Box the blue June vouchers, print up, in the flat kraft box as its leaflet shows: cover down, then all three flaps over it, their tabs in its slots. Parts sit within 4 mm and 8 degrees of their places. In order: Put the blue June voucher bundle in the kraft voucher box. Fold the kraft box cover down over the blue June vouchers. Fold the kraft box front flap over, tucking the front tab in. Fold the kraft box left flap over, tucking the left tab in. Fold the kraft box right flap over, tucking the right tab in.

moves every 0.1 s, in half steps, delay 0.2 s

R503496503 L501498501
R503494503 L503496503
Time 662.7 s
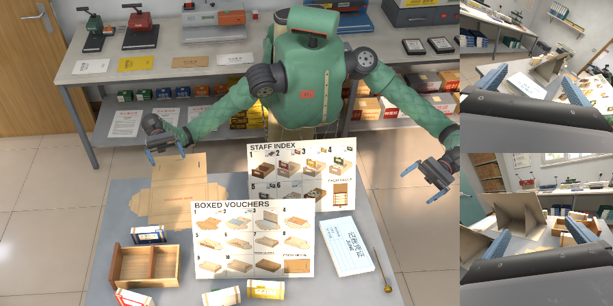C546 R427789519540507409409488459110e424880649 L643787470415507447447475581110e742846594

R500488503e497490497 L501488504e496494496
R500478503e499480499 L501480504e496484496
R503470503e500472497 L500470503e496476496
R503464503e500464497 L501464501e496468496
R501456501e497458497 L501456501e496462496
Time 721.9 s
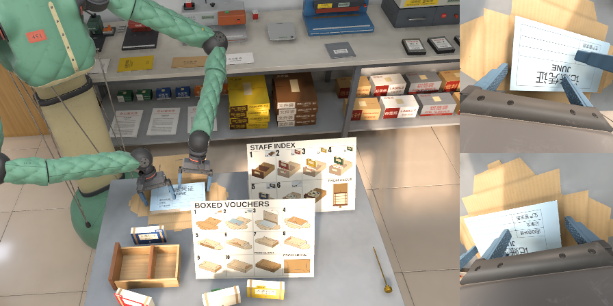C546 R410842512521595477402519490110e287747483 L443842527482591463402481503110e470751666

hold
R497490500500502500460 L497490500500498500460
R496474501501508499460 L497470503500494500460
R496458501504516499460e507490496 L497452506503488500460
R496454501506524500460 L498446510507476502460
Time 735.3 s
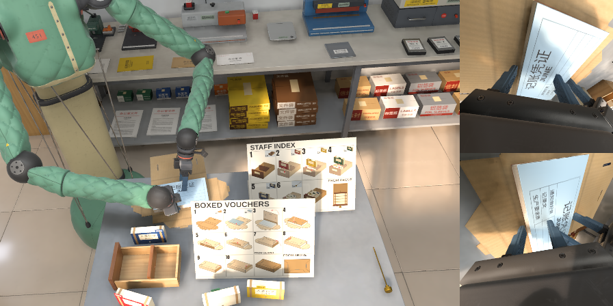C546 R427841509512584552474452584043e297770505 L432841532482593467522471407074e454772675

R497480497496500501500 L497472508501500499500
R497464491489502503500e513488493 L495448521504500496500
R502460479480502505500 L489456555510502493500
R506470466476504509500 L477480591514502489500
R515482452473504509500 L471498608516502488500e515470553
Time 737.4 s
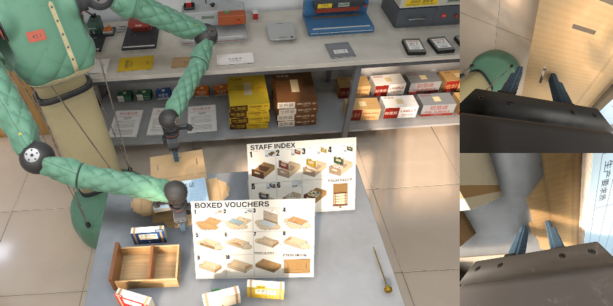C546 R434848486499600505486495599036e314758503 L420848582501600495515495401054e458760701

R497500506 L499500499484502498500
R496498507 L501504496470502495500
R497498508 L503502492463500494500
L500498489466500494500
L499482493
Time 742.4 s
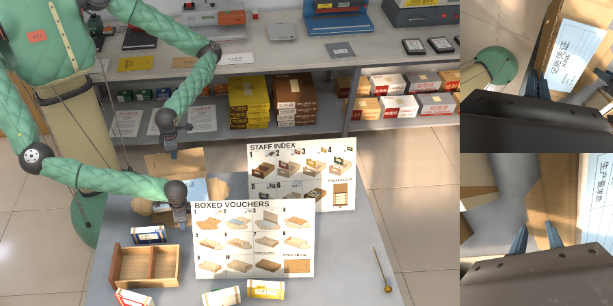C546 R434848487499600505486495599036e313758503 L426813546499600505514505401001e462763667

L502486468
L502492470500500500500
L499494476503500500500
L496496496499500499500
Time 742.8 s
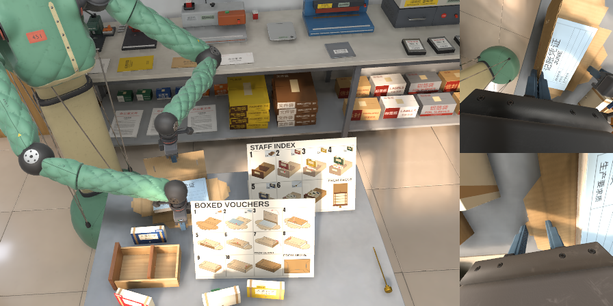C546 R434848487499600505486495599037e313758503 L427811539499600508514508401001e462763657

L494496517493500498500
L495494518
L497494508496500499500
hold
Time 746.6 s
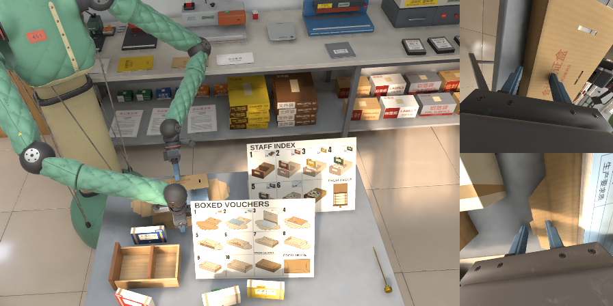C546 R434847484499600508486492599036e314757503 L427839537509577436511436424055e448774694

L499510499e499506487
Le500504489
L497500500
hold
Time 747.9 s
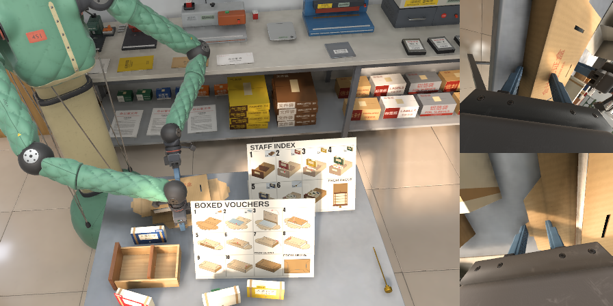C546 R434848486499600505486495599036e313758503 L427842535509577437511436424055e447776692

R499500490
R497504497
R496502507
R495498515
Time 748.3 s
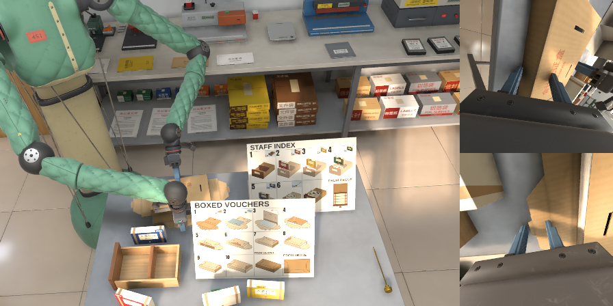C546 R434847485499600505486495599036e314757503 L427842535509577436511436424055e447776692

R494494514
R497488508
R497484506
R498484507 L497498500500500500497
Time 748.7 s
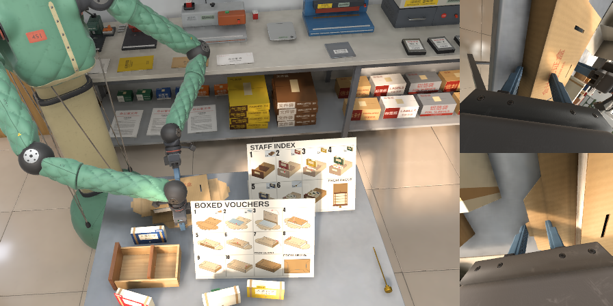C546 R434847487499600505486495599037e313758503 L427842535509577436511436424055e447776692

R497486508 L497498500500500500509
R497486508
R497494508
R497504508
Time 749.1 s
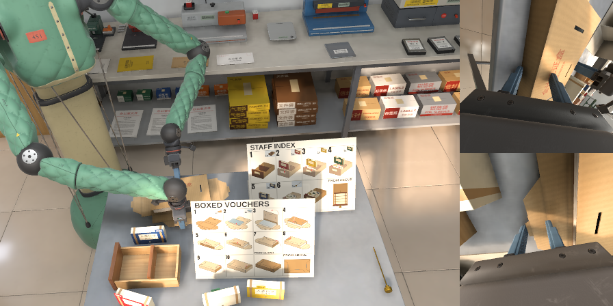C546 R434845487499600505486495599037e312757502 L427842535509577437511436424053e447776692

R496508510
R497508511
R496504513
R496502513
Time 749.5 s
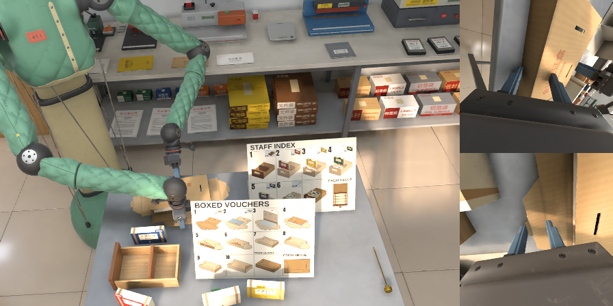C546 R434845488499600505486495599038e312758502 L427842535509577437511436424055e447776692

R496504510
R496504507
R496492501
R497478497
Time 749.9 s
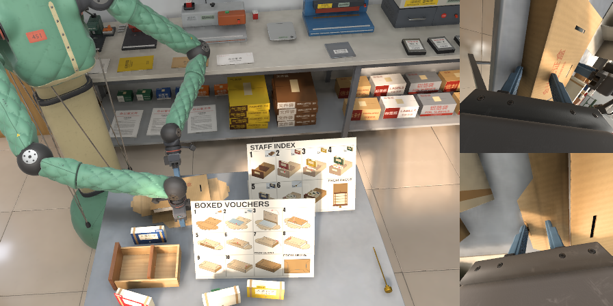C546 R434847490499600505486495599036e312759503 L427842535509577437511436424055e447776692

R499478484
R500490477
R500510483
R499520499
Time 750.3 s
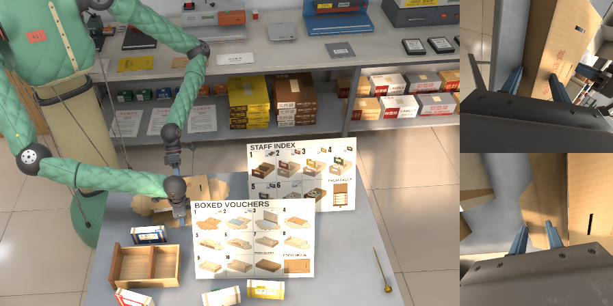C546 R434844489499600505486495599036e312758502 L427842535509577437511436424055e447776691

R496514510
R495502515
R494494514
R496488510
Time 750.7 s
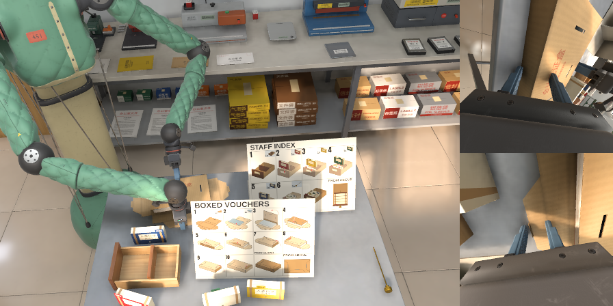C546 R434847487499600505486495599036e313758503 L427842535509577437511436424055e447776691

R497482506
R497478508
R497476511
R495476515
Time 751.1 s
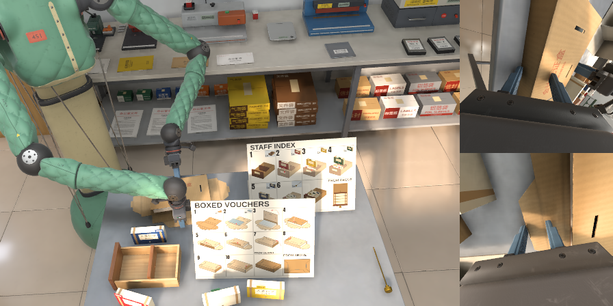C546 R433846489499600505486495599037e312758502 L427842535509577437511436424055e447776691

R495476518
R497482517
R500498494
R502512473
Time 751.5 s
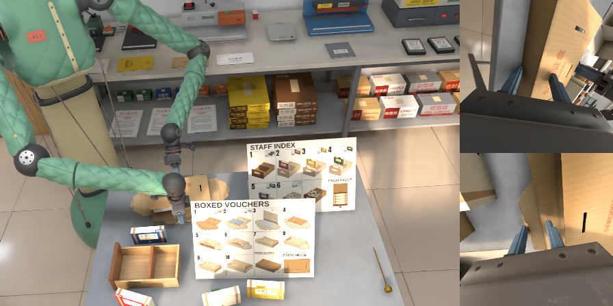C546 R433841491499600504486496599038e310757501 L427842535509577437511436424055e447776692

R502510473
hold
hold
R496496501
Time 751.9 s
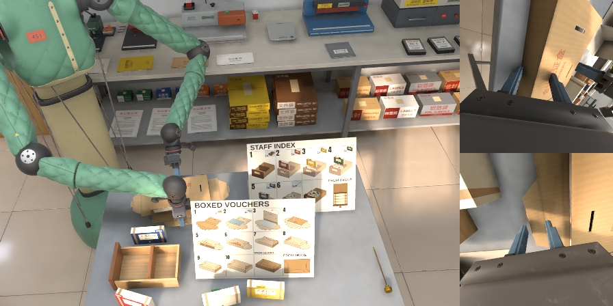C546 R434843487499600505486495599036e312757501 L427842535509577437511436424055e447776691

hold
hold
hold
R497516503 L496498501
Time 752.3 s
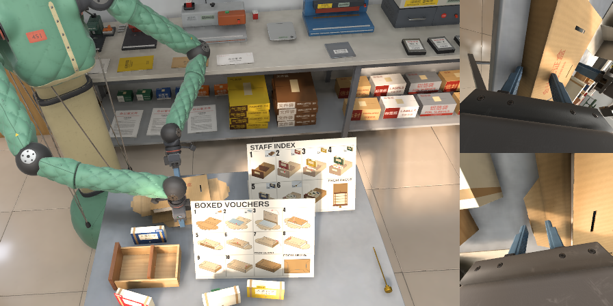C546 R434843487499600505486495599036e312757501 L427842535509577437511436424055e447776691

R497532506 L497498503
R496524513
R495504515 L497498503
R496494513
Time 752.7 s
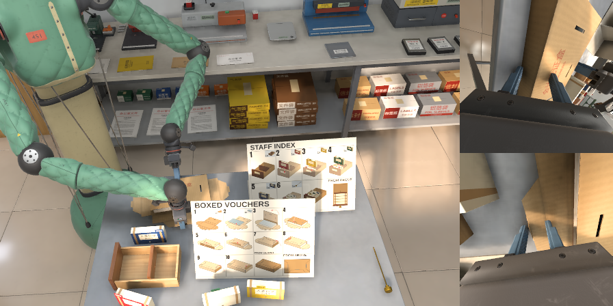C546 R434848488499600505486494599036e313758503 L427842535509577436511436424054e447776692

R497488508
R498482507
R497478508
R497474511
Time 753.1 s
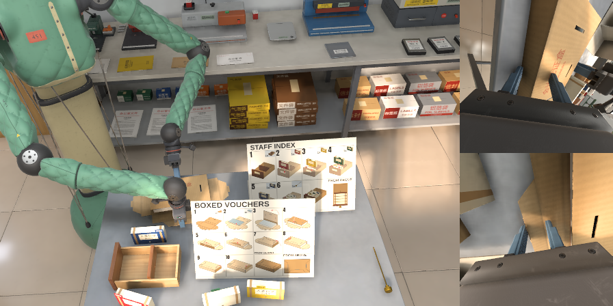C546 R433847490499600505486495599037e312759503 L427842536509577437511436424054e447776692

R496476513
R495476515
R496480513
R500496492
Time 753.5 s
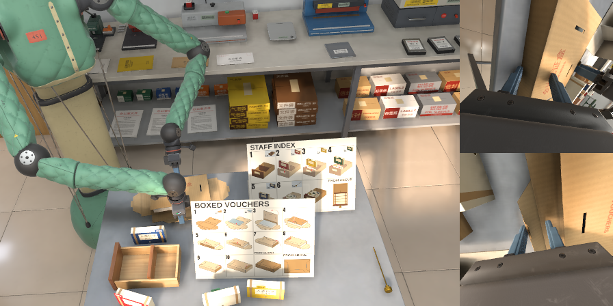C546 R433842491499600505486495599037e310758501 L427842536509577437511436424054e447776692

R502512470
R502510473
hold
hold
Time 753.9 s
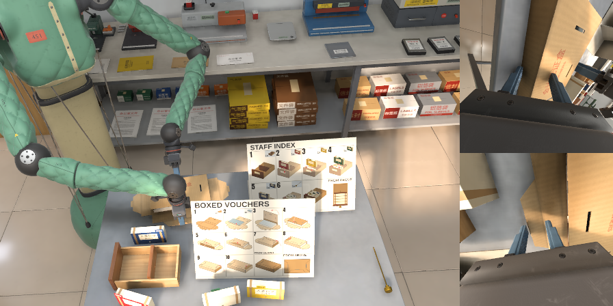C546 R434843488499600505486495599036e311757501 L427842536509577437511436424054e447776692

hold
hold
hold
hold
R497510506 L499498501
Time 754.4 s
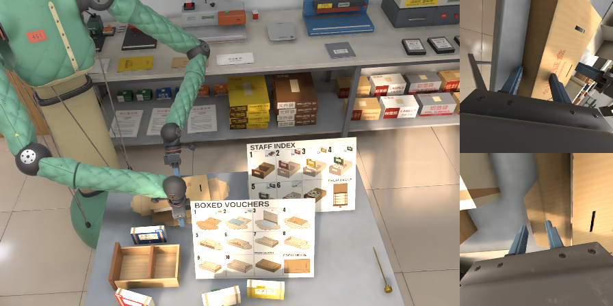C546 R434843488499600505486495599036e312757501 L427842536509577437511436424054e447776692

R497522511 L497498503
R496518513
R496502513
R496486510 L497498503
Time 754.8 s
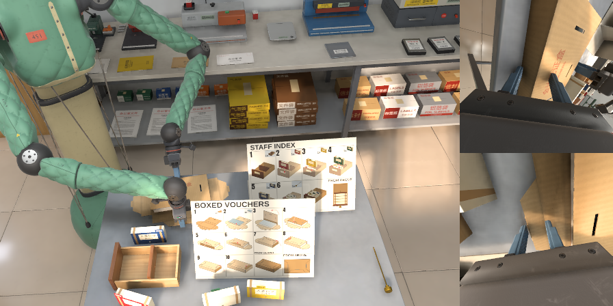C546 R434846489499600505486494599036e312758502 L427842536509577436511436424054e447776692

R496478513
R494470517 L497494500503500500500
R494464523 L496488501508500500500
R494460531 L496486504510500502500
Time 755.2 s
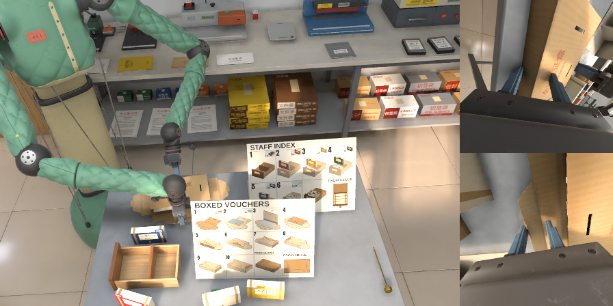C546 R433844491499600505486495599037e311758502 L427842536509577437511436424054e447776693

R494458539 L497486508510500502492
R492462544e500524520 L497488511511500500500e517486481
R492470541e499548540 L497490508511500500483
R492480544e499556548 L497496508507500502500
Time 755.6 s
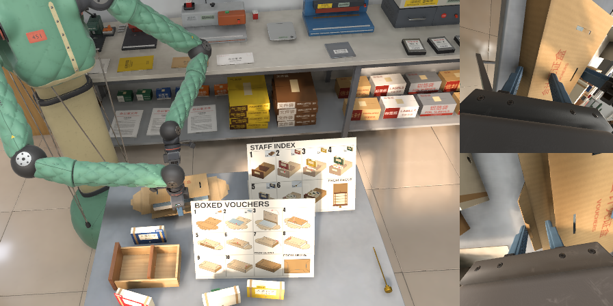C546 R432836498499600505486495599036e308758500 L427840538508581442512442420054e449774691

R492488547e503554550 L497504503501500501486
R492496549e505548548
R493502548e506538544 L500506486
R493506545e508532540
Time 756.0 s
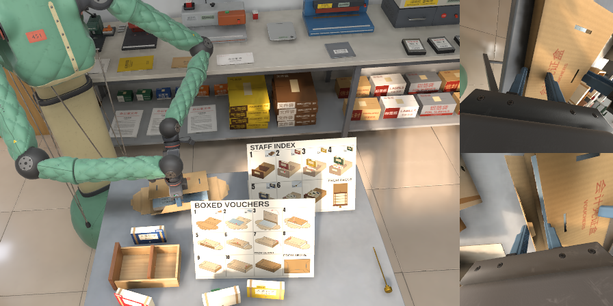C546 R431832505499600504486496599032e305768507 L426839541508584446512445417036e452771691

R493508545e508526534 L502498476
R494508542e509520527 L502498476
R495508541e511514523 L502496473500500500505
R495508538
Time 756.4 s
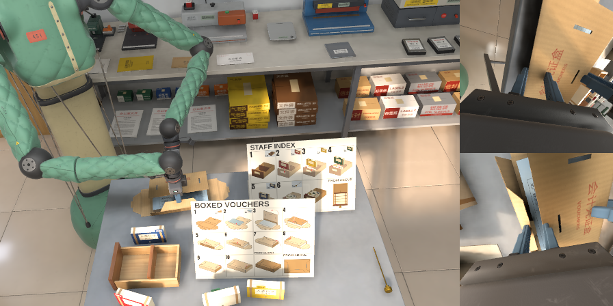C546 R430832508499600503486497599025e304774512 L426840542507584446512446417033e452771691

hold
hold
L499502493
hold
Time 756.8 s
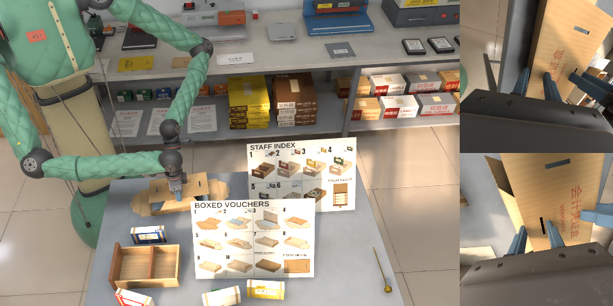C546 R430833512499600504486496599039e304776514 L426839539507584447512446416029e452772689

hold
R499490496 L500498492497498500509
R500478480 L499496490497498500516
R504470463 L496494493
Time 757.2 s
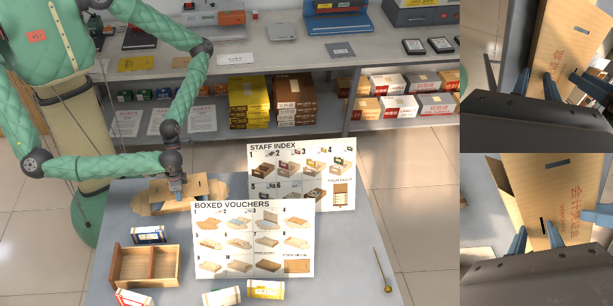C546 R430833512499600504486496599037e304776514 L426839539507584447512446417038e452772689

R502468456 L496492496
R502476451
R504484449
R504494460 L499498501
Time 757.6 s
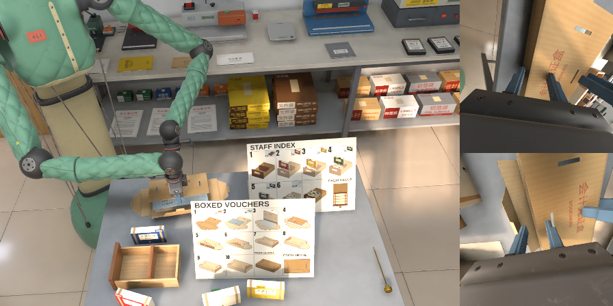C546 R431828504499600505486495599036e305773512 L427839537508584446513446417045e451773688

R501498472 L499498501501500499491
R500498486 L499500504
R499498496 L497502506500500500484
L496504507
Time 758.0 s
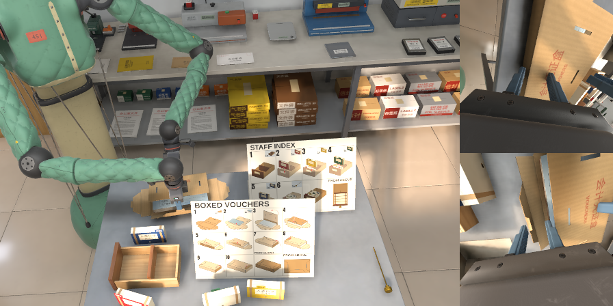C546 R432828496499600505486494599036e307770509 L427839537508584446512446417037e451773688

L496504507
hold
L497500500
hold
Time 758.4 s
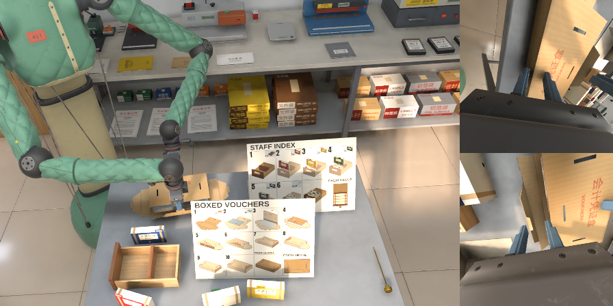C546 R433828496499600505486495599036e307769509 L426840539508584446513446417029e451773689

hold
R497496500 L497498500
hold
hold
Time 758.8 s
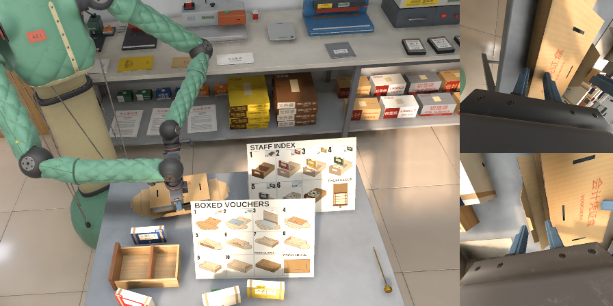C546 R433828496499600505486495599036e307769509 L427840538508584446513446417029e451773689

R499514496
R497530491
R497538497
R497534506
R497520511
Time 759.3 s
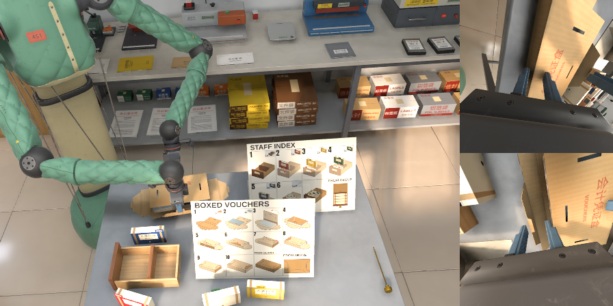C546 R433831495499600505486494599036e307770510 L426840538508584446513446417029e451773689

R496502510
R496492513
R494490517
R492486524 L497498500
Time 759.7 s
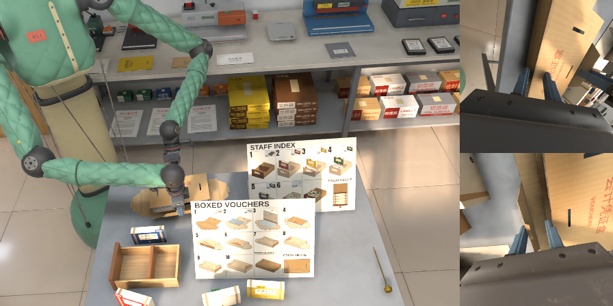C546 R433836497499600505486495599036e307771511 L427840538508584446513446417029e451773689

R492486530
R494486534 L499498499
R492486538 L497498497
R492492538
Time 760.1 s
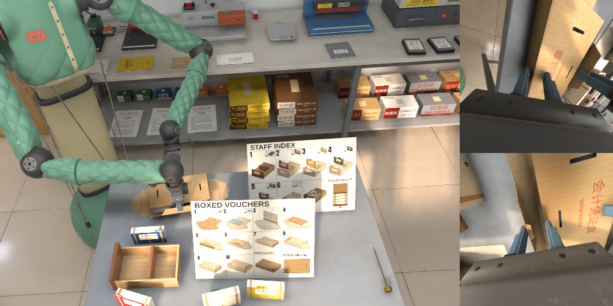C546 R432834501499600505486495599036e306773512 L427840538508584446513446417029e451773689

R492498535
R494500531 L499498499
R495502524
R495502515
